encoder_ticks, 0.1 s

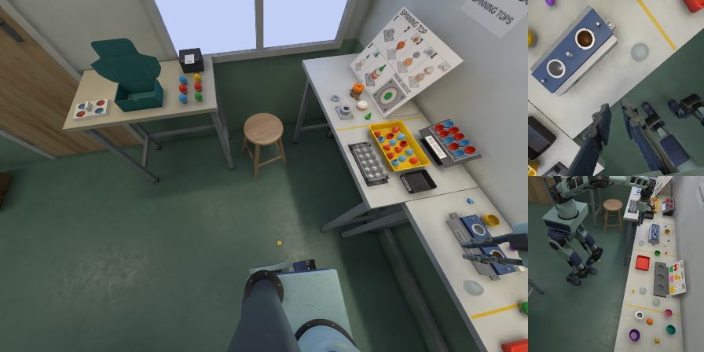R joints 23 58 66 95 -57 67 -102, 530 169 913, 0 0 -100, -36 -93 0, 21. Torso joints 357. Base. Head 85 64. Camera -74 196 1472, 4 43 -90, 100 -9 0
2313,2705,2797,3126,1403,2810,893,21,357,0,0,2048,3012,2779

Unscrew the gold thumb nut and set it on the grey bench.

2314,2704,2798,3129,1402,2808,895,21,357,-55,6,2048,3011,2779
